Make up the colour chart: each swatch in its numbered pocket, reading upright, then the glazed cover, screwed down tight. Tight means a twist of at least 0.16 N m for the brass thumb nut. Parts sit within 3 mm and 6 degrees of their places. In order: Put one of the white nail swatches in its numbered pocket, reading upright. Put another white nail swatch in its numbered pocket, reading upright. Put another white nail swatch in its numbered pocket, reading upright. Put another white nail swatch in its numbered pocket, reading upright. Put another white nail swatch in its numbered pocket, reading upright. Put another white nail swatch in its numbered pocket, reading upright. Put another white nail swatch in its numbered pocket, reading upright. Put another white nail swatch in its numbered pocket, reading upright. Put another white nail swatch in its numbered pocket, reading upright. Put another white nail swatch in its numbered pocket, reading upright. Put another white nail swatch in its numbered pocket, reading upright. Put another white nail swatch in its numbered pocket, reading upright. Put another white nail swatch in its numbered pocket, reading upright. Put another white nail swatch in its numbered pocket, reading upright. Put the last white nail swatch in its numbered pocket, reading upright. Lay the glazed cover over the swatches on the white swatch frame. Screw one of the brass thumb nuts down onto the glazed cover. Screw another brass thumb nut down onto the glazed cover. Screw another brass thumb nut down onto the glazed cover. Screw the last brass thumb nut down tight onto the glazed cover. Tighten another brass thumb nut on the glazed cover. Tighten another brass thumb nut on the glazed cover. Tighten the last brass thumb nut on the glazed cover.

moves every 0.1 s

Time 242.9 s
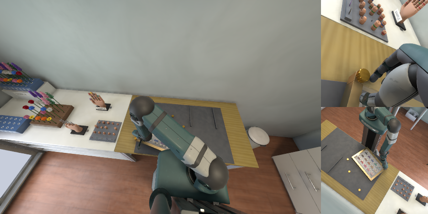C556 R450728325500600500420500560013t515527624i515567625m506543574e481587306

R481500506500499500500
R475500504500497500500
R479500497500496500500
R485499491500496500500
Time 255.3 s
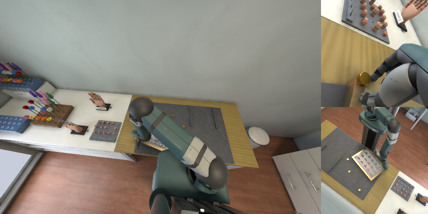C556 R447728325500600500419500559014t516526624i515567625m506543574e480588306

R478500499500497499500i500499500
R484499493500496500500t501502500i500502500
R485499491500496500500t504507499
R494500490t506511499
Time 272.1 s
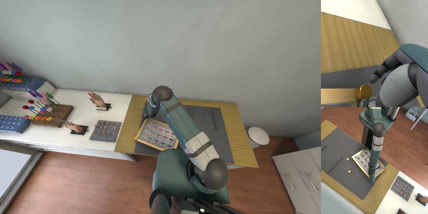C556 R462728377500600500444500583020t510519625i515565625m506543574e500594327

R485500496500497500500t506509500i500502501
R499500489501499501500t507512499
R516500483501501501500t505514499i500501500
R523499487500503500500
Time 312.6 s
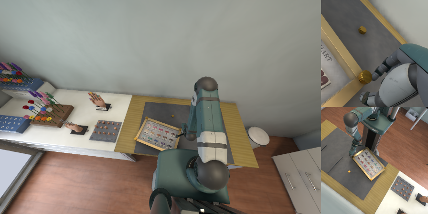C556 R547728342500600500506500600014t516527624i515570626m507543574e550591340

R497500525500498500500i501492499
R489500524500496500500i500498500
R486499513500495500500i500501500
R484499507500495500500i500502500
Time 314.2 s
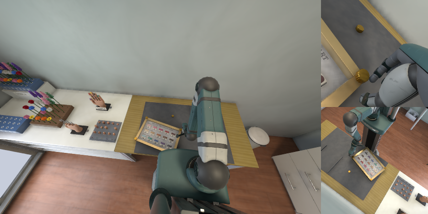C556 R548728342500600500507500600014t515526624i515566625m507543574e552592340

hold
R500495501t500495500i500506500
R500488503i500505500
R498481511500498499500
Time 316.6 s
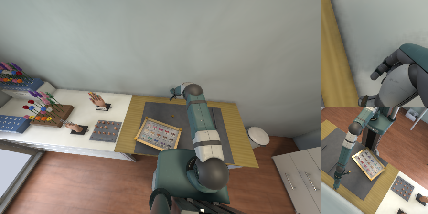C556 R533720435525596511459500591021t515521624i515572625m507543574e539605343

B497500500
B486500500
B472500500
B457500500
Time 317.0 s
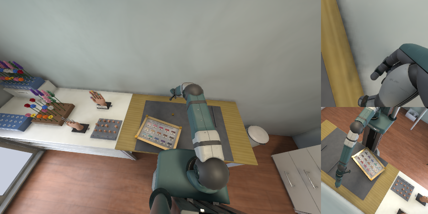C556 R533720434525596511459500591021t515521624i515572625m507543574e540605344

B446500500
B438500500
B436500500
B438500500
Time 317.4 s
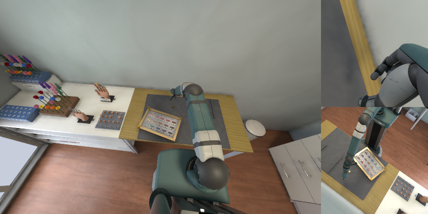C556 R533720435525596511459500591021t515521624i515572625m507543574e540605346

B443500500
R500500501 B453500500
B466500500
B481500500
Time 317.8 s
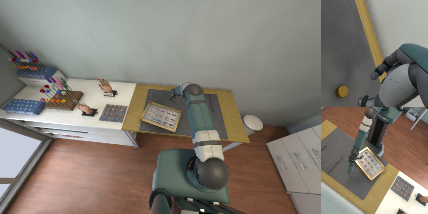C556 R533719435525596512459499591021t515521624i515572625m507543574e540605345

hold
hold
hold
hold
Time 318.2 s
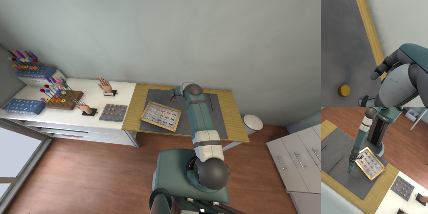C556 R533720435525596511459500591021t515521624i515572625m507543574e539605342

hold
R500506500
R500514501
R500525501
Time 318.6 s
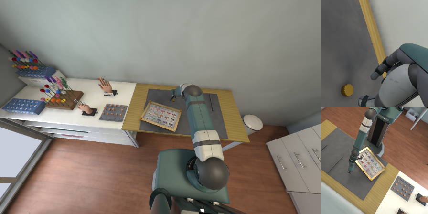C556 R533723435525596511459500591021t515521624i515572625m507543574e539607343

R500530501
R500528500
R500520500
R500510500
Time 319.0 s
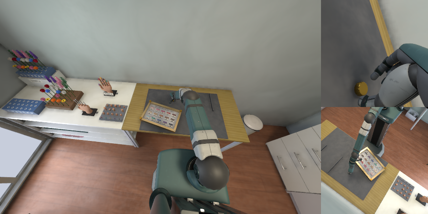C556 R533733435525596511459500591021t515521624i515572625m507543574e539618343

hold
hold
hold
R501506500t500506500i500495500
R501512500
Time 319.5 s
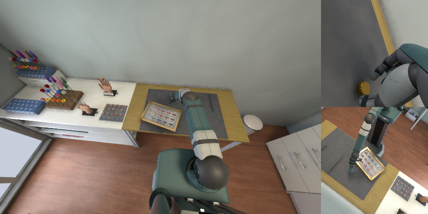C556 R533735435525596511459500591018t515524624i515570625m507543574e539619343

R501511499t500506500
Rt500505500i500495500
Rt500504500i500495500
Rt500504500i500495500
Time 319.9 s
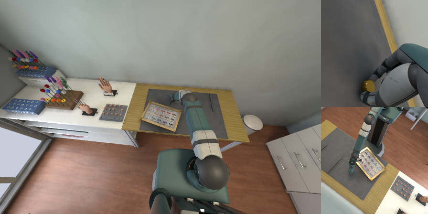C556 R533737435525596511459500591010t515529625i515565626m507543574e540622343

Rt500500499i500499500
R500498500t500504499i500496499
R500490497t501508498i501492498m500500497
R500480492t501511497i501490497
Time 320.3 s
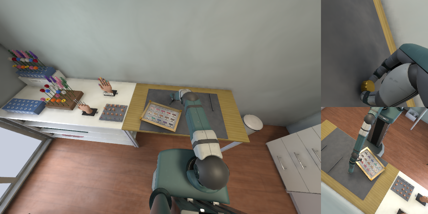C556 R533735434525596511459500591009t515530624i515564626m507543572e540620343

R499472477m500500497
R497470459500499500500t501511497i502489497m500500497
R496479441m500500497
R496491430499498500500m500500497
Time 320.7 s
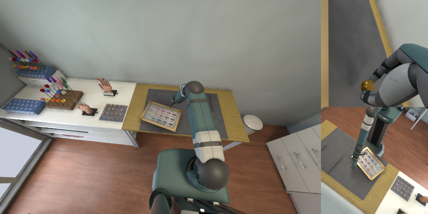C556 R532725416525596512458499591008t515530624i516564625m507544569e539599342

R495499425499498500500m500500497
R495501424499498500500
R495501424499497500500m500500497
R495501425499497500500
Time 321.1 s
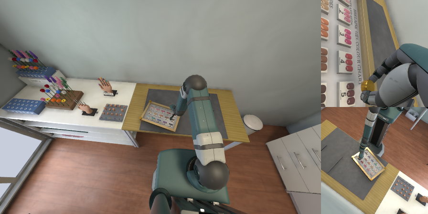C556 R530725386524596513455499589008t515530624i516564625m507544565e536588338

R495501425499497500500
R495501425499497500500m500501498
R495501428499496500500
R496501433499496500500
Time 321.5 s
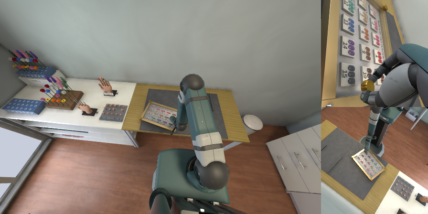C556 R529725356524596514450500587009t515530624i516564625m507545563e533586337

R497501448500496500500
R498500466
R499500484
R499500495
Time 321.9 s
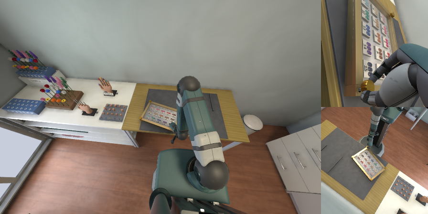C556 R529725343523596515448499585009t515530624i516564625m507545563e530589338

R500501499499500500500
hold
hold
R500502501
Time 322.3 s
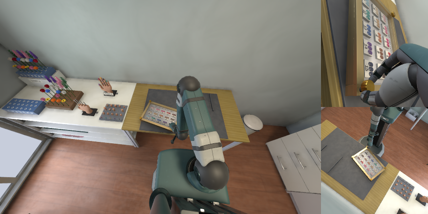C556 R528725343523596514448500585009t515530624i516564625m507545563e530589338

R500505501
R500507501
R501507501
hold
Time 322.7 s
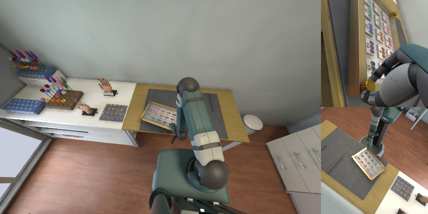C556 R529727344523596514448500585009t515530624i516563625m507545563e530591338

hold
R501501501498506504500
R502501501495514509500
R503501502494521514500
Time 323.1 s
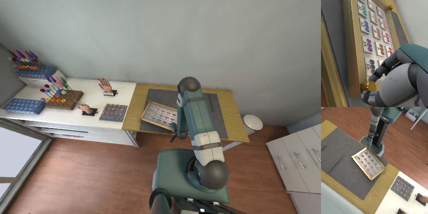C556 R529728344517598508459500591009t515530624i516563625m507545563e531590338

R503501502494524516500
R502499501496523515500
R502499500498519512500
R502500500499511507500
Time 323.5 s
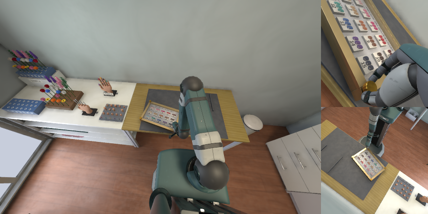C556 R529728344498600500487500599009t514530624i516564625m507545563e533590339

hold
hold
R500500500500500500500t502508499i500492498
Rt501503499i500497499
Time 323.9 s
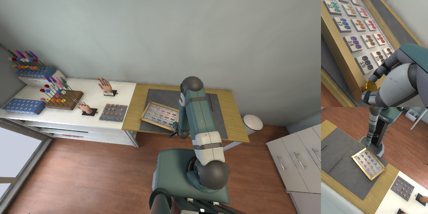C556 R529728344497600500489500599009t514530624i515564625m507545563e534590339

Rt500499500i500501500
Rt500497500i501503500
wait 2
Ri500501500m500499502
R501499501t501499500i499501500m500499506
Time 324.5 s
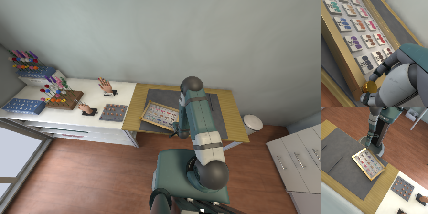C556 R529728344497600500489500599013t514527624i516567625m507544564e534590339

R503499502
R505499507500500498500m500500506
R505500511500499498500m500500503
R498500510500497498500
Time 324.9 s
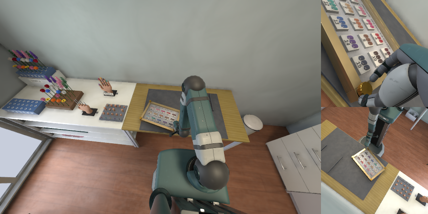C556 R530728347499600500488500599019t515522625i515568625m507543571e535589339

R490500507501496499500m499500502
R484499505501495500500t501507499
R484500503501495500500t503510499m500500502
R495500491500498500500t504513499m500500502
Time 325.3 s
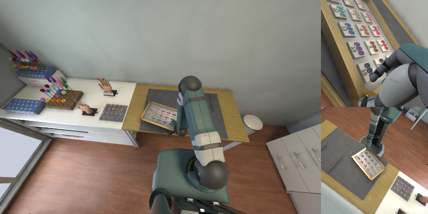C556 R525728347500600500481500598020t515521625i515568625m506543572e531588338

R507500478500501500500t503513498
R514499480500504500500t502509498
R516500490500505500500t499500500
R517501495500506500500t499496501i500496499
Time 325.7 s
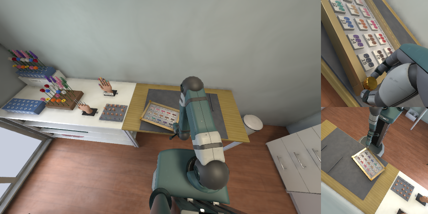C556 R531727341500600500486500599013t516531624i515574626m506543574e534590339

R516501497500505500500i500492499
R506500510500502500500i500490498
R493500523500498500500i501491498
R485500522500496500500t500499500i500496499
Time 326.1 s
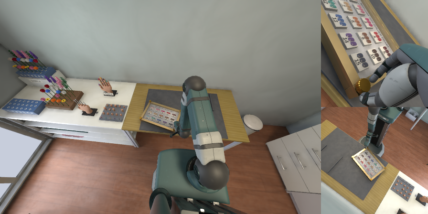C556 R531728346500600500488500599015t514524625i516565624m506543574e536590339

R484500510499495500500i500501501
R483499505500495500500
R484500503501495500500t506509499i500502501
R495500491501498500500t506512499
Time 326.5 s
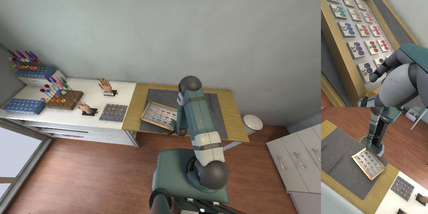C556 R525728347500600500481500598020t515521625i515567626m506543574e531588338

R507500478500502500500t504513498
R515499479500504501500t501508499
R516500489500505500500t499500500
R517501495500505500500t498497501
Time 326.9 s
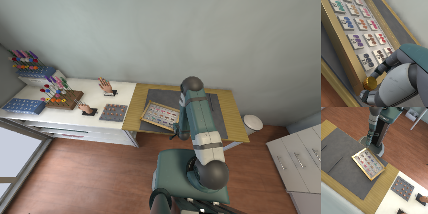C556 R530727341500600500486499599013t517530624i515574627m506543574e534590339

R516501498499505500500i500492498
R506500510499502500500t499497500i500490498
R493499523500498500500i500491498
R485500521500496500500i500496499
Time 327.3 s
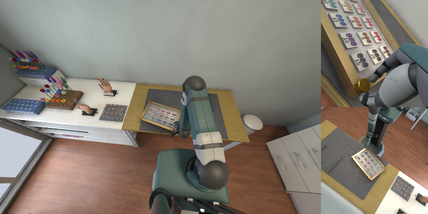C556 R531727346500600500488500599015t514524625i515565625m506543574e536589339

R484500510500495500500i500501500m500500501
R484500505501495500500t503505500i500502501
R485500503501496500500t505509500
R495500491t505512499
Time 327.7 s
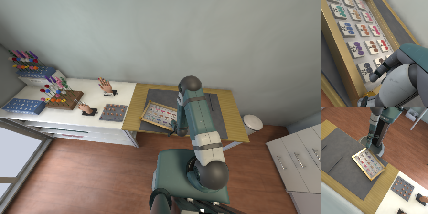C556 R525727347500600500481500598020t515520625i515567626m506543574e532589338

R507500478500501500500t503513498
R515500479500504500500t502509498
R516500490500505500500t499500500
R517500498500506500500t499497501
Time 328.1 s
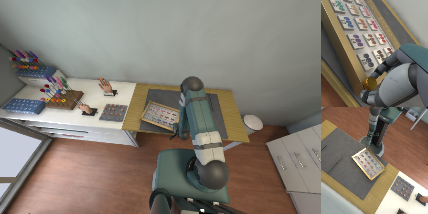C556 R531727341500600500486500599014t517530624i515574626m506543574e534590339

R518500499500506500500t498496501i500492499
R513500499i500491498
hold
Ri500499500
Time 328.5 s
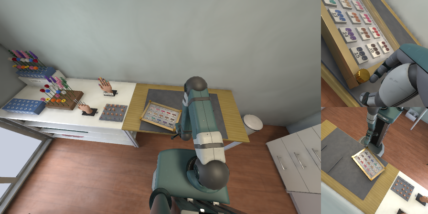C556 R534727341500600500491500600012t515527625i515565625m506543574e538591339

Ri500502501
hold
Ri500501500
R497500507
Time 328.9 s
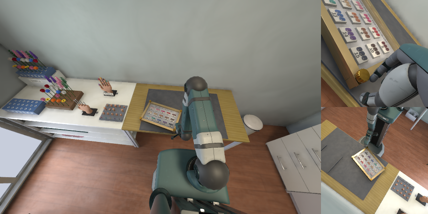C556 R534727341500600500491500600014t515527625i515567626m506543574e538591340

R491501518499498500500
R486501521499496500500
R483500513500495500500
R483500505501495500500
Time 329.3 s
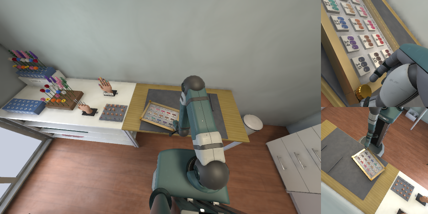C556 R529728347500600500485500599021t509519625i515567625m506543574e534589339

R482500504501495500500t506506499
R489500498t508511499
R501500484500500500500t507514498
R512500477500503500500t503512498
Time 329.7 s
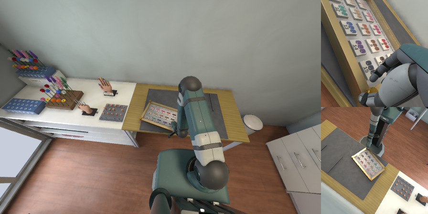C556 R527728343500600500482500598013t517528624i515567625m506543574e532589338

R516500483500505500500t500504499
R516500493500505500500t498498501
R517501495499506500500i500494499
R512500503t498497501i500491499
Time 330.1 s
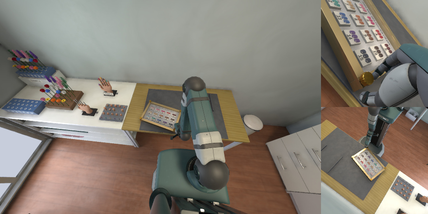C556 R533728341500600500490500599015t516528625i515572626m506543574e536591339

R499500518500500500500i500490498
R489500524500497500500i500494499
R484500516500495500500i500500499
R484499507500495500500i500502501
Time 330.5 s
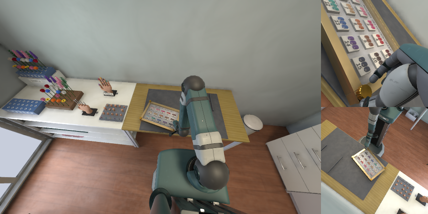C556 R529728347500600499485501599020t510519625i515565625m506543574e535589339

R483500505501495500500t505507499
R489500498t507511499i500502501
R501500483t507514498
R512500477500503500500t504513498
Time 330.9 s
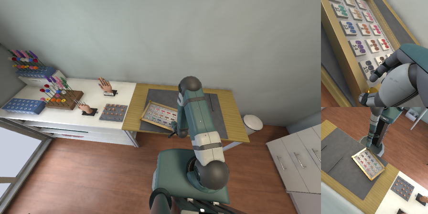C556 R527728343500600500482500598013t517527624i515567626m506543574e532589338

R516500484500505500500t501505499
R516500494500505500500t498498500
R517501495499505500500i500494499
R512500503499504500500t498496501i500492499
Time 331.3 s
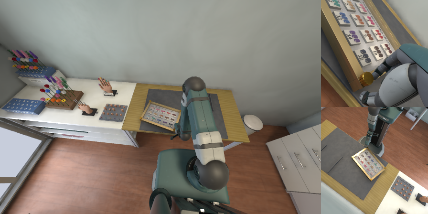C556 R533728341500600500489500599015t516528624i515572626m506543574e536591339

R499500518500500500500i500491498
R488500524500497500500
R484500516500495500500i500500499
R484499506500495500500i500502501
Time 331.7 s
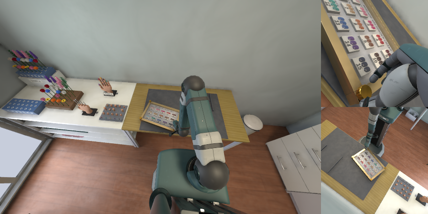C556 R530728347500600499486501599019t511520625i515565625m506543574e535589338

R483500505501495500500t505508499i500502501
R489500498t507511499
R501500484500500500500t506514498
R512500477500503500500t503513498
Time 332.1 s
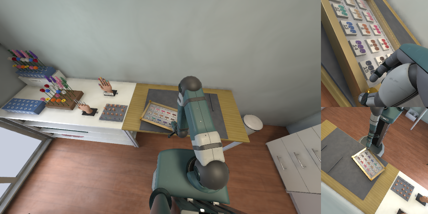C556 R527728343500600500482500598013t517528624i515567626m506543574e532589338

R516500483500505500500t500505499
R516500493500505500500t498498501
R517501495499506500500t498496501i500494499
R512500503i500492499
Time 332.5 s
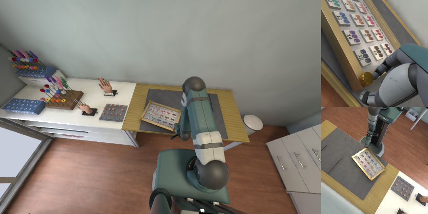C556 R533728341500600500490500599015t516528624i515572626m506543574e537591339

R499500518500500500500t499498500i500491498
R488500524500497500500i500495499
R484500516500495500500i500499500
R484499507500495500500i500502501
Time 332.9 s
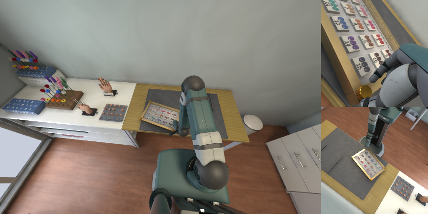C556 R529728347500600499485501599021t510519625i515566625m506543574e534589339

R483500505501495500500t505507499
R489500498t507511499i500501500
R501500483t506514499
R512500477500503500500t503513498
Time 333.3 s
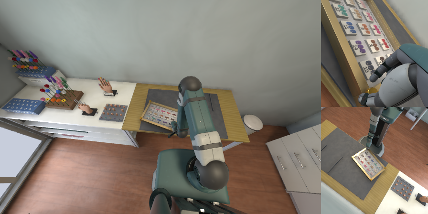C556 R527728343500600500482500598013t517527624i515567625m506543574e532589338

R516500484500505500500t501505499
R516500495500505500500t499499500
R518500499499506500500t498496501i500494499
R516500499499505500500i500492499
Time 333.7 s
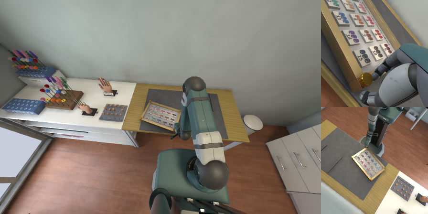C556 R533728341500600500490500600013t516528624i515569626m506543574e537591339

R509500500i500493499
Ri500498500
Ri500501500
hold
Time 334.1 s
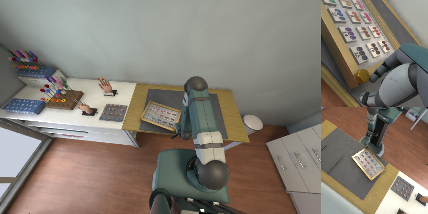C556 R535728342500600500491500600013t516527625i515566625m506543574e539591339

hold
R494500511500498500500
R487501521500496500500
R483500518500495500500
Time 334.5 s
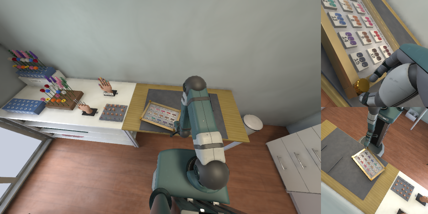C556 R532728346500600500489500599013t516527625i515567625m506543575e537589339

R483500508500495500500
R483500504501495500500
R484500503501496500500t506508499
R495500491501499501500t507512498
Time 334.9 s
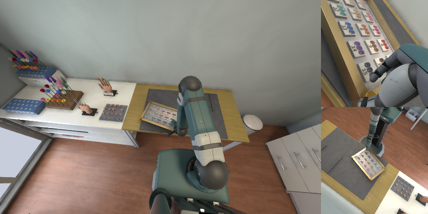C556 R526728347500600500481500598021t515520625i515567625m506543575e532589338

R507500478500502501500t504513498
R515500479500504500500t502509498
R516500489500505500500t499500500
R517501495500505500500t498497501
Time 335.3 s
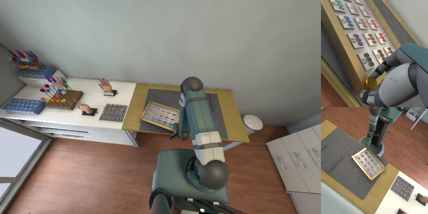C556 R531728341500600500487500599014t517530623i515574626m506543575e534591339

R516500497500505500500i500492499
R506500510500502500500i500490499
R494500523499498500500i500492498
R486500522500496500500i500497499
